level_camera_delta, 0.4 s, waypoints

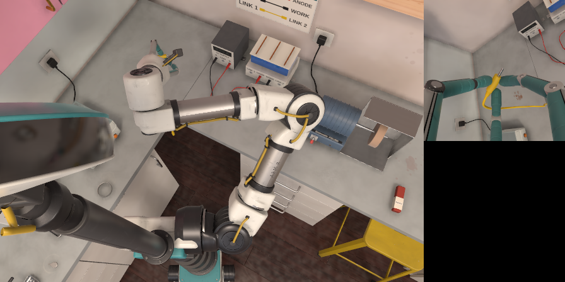R -212 770 589, -6 65 76, 6 76 -65, 11, tips 0 -10 200, 10 9 199, -10 9 200. Base. Camera 2282, -8 92 38, 100 8 0

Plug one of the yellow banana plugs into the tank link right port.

R500500500500500500489t500518494i500488498m500488498 B500500500
